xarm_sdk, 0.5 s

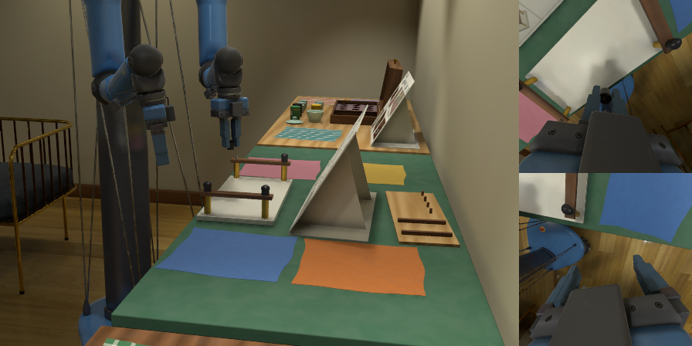R 423 -328 992, 9 11 -99, 76 -65 0, 94. L 390 -40 971, 7 -2 -100, -34 -94 0, 21. Base. Camera 1507 -1325 1338, -60 76 -26, 78 62 2
right.set_servo_cartesian([422.5, -328.4, 991.6, 179.9, -8.0, 49.8])
right.set_gripper_position(850)
left.set_servo_cartesian([389.7, -40.2, 970.8, -179.8, -4.0, -20.1])
left.set_gripper_position(190)
base.move(0.0, 0.0, 0.0)

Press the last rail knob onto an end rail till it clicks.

right.set_servo_cartesian([422.0, -328.2, 992.0, 179.8, -8.0, 49.8])
left.set_servo_cartesian([389.5, -40.6, 971.3, -179.8, -4.1, -20.1])
left.set_gripper_position(2)
base.move(-60.0, 28.5, 16.2)
